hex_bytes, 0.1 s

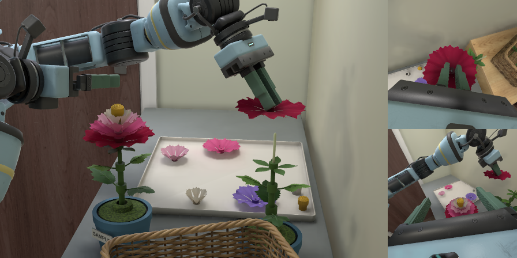R -183 268 955, 56 21 80, 83 -10 -55, 110. L 141 323 1006, 49 79 -37, -59 0 -80, 15. Camera 619, 0 35 94, 100 0 0

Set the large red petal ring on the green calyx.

8008008008008008000008A78E6825800800800E7B
